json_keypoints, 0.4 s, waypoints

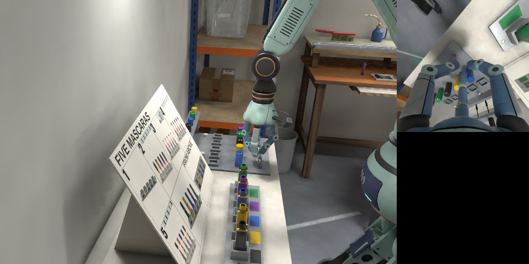R 375 -31 68, 0 0 -100, 95 31 0, 17, tips 0 -16 146, 15 9 146, -13 7 146. Base. Camera 430 977 559, 10 -91 -41, -99 -13 4
{"arm": {"points": [375.2, -31.2, 188.0, 357.6, -36.3, 68.0, 392.5, -25.1, 68.0], "thumb": [0.0, -15.9, 145.7], "index": [15.3, 8.9, 145.5], "middle": [-13.4, 7.5, 145.6]}, "base": [0.0, 0.0, 0.000]}

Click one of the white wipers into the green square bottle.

{"arm": {"points": [366.6, -77.2, 151.6, 347.7, -80.7, 31.6, 385.8, -73.4, 31.6], "thumb": [0.0, -17.0, 146.8], "index": [15.2, 8.7, 146.6], "middle": [-15.6, 8.5, 146.8]}, "base": [-0.1, 0.0, 0.000]}
